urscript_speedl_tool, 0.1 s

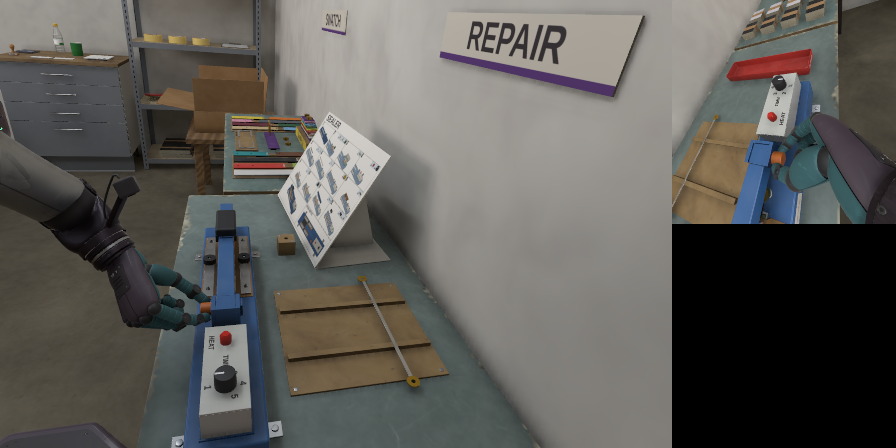R -170 405 482, 72 58 39, 22 34 -91, 5, tips 15 32 124, 16 61 125, 7 44 68, -10 40 60, -21 39 54. Base. Camera 511, 4 45 89, 100 -8 0

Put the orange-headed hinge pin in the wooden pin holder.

speedl(in_tool([0.000, 0.000, 0.000, 0.00, 0.00, 0.00]), a=5)
rq_move(255)
set_thumb([0.000, 0.000, 0.000])
set_index([0.000, 0.000, 0.000])
set_middle([0.000, 0.001, -0.018])
set_ring([0.001, 0.009, -0.015])
set_little([-0.003, 0.013, -0.014])
set_base([0.000, 0.000, 0.00])
